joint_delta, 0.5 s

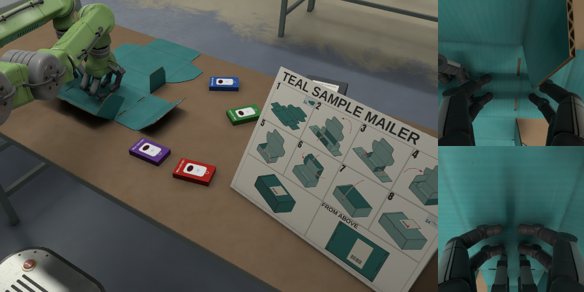R joints -21 4 54 35 154 108 -13, 532 14 783, 1 17 -99, -100 1 -1, 19, tips 18 -18 130, 18 17 130, -18 18 131, -18 -18 131. L joints -11 -2 57 43 42 -121 -38, 530 107 797, 0 0 -100, 2 100 0, 70, tips 18 45 146, 18 -41 146, -18 -41 146, -18 41 146. Torso joints 692. Base. Camera -156 -833 1494, 63 39 -67, 53 -85 0

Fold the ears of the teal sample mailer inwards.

R504498489500513489504525t500493505i500517508m500500500r500500500 L508496515499511481503505t500500500i500496501m500496501r500504501 T499 B500500500
